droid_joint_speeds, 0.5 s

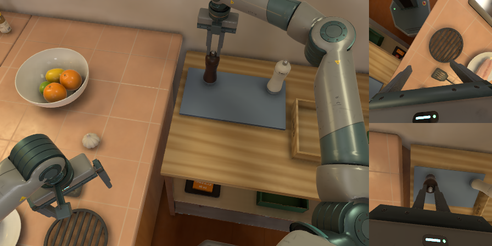R joints 108 40 -114 62 -73 86 64, 738 -419 194, 0 0 -100, -72 -69 0, 26. L joints 105 45 -84 122 -72 98 -101, 482 200 257, 0 0 -100, 0 100 0, 128. Torso joints 679. Base. Camera 183 100 988, 40 -28 -87, -56 -83 1

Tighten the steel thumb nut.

[-0.06, 0.02, 0.13, 0.01, -0.09, 0.05, -1.91, 0.80, 0.00, 0.00, 0.00, 0.00, 0.00, 0.00, 0.00, 0.00, 0.001, 0.000, 0.000, 0.000]
